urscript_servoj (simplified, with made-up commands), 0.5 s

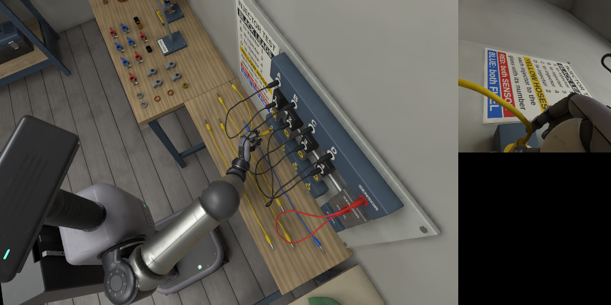R joints 111 -9 21 100 -24 82 -53, 560 107 949, 93 20 -32, 7 74 67, 9, tips 13 24 104, 13 55 105, 6 37 62, -8 33 55. Torso joints 776. Base. Camera 342 -254 1819, 10 38 -92, 89 -44 -8
servoj([1.9318, -0.1578, 0.3589, 1.7535, -0.4113, 1.4359, -0.9315])
rq_move(226)
set_thumb([0.013, 0.024, 0.104])
set_index([0.013, 0.055, 0.105])
set_middle([0.006, 0.037, 0.062])
set_ring([-0.008, 0.033, 0.055])
set_torso([0.776])
set_base([0.000, 0.000, 0.0000])

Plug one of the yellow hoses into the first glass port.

servoj([1.9288, -0.1582, 0.3562, 1.7409, -0.4141, 1.4275, -0.9251])
rq_move(251)
set_thumb([0.013, 0.029, 0.104])
set_index([0.013, 0.048, 0.106])
set_middle([0.005, 0.036, 0.062])
